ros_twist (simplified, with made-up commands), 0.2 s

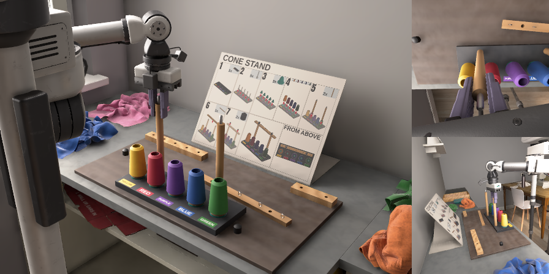R 654 150 217, 0 0 -100, 20 -98 0, 18. Base. Camera -161 -653 687, 71 56 -43, 63 -78 1

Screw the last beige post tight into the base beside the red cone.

twist: {linear: {x: 0.000, y: 0.000, z: 0.000}, angular: {x: 0.01, y: 0.00, z: -2.10}}
gripper: {position: 0.012}
cmd_vel: {linear: {x: 0.000, y: 0.000}, angular: {z: 0.00}}
